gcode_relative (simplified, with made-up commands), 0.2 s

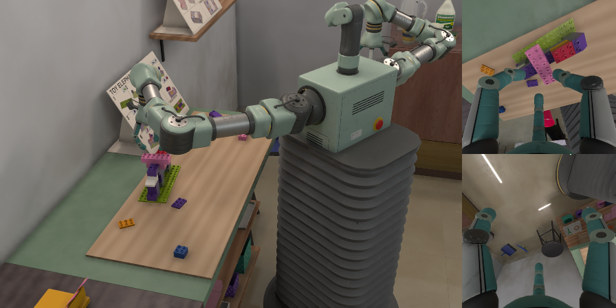R 261 -428 239, 0 0 -100, 37 93 0, 142, tips 0 -82 147, 71 41 147, -71 41 147. L 388 507 187, 0 0 -100, 69 -72 0, 51, tips 0 34 146, 29 -17 146, -29 -17 146. Base. Camera -963 1225 1056, 68 -52 -52, -62 -78 -3

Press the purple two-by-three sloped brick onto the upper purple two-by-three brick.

T1 G91 G1 X-0.4 Y0.3 Z0.2
T2 G91 G1 X-0.3 Y0.3 Z-0.1 A0.0 B0.0 C0.0 S51.5
M100 (base) 0.5 -0.5 -0.1
